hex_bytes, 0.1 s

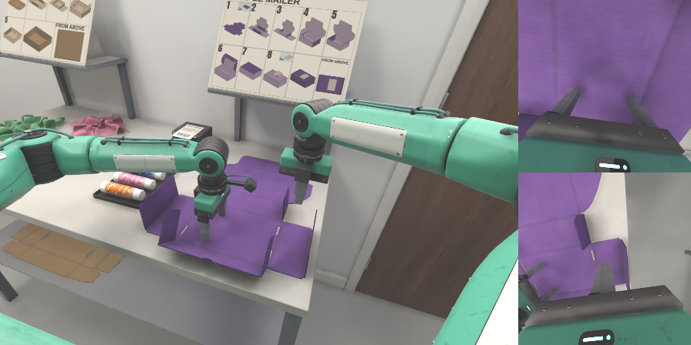R 127 402 502, 0 100 0, 96 0 -29, 0. L -83 506 503, 1 100 0, -29 0 -96, 90. Base. Camera 521, 4 55 83, 100 -7 0

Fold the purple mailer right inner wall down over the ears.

92F7F7848800800800FFF8008008008008008002DD800800800
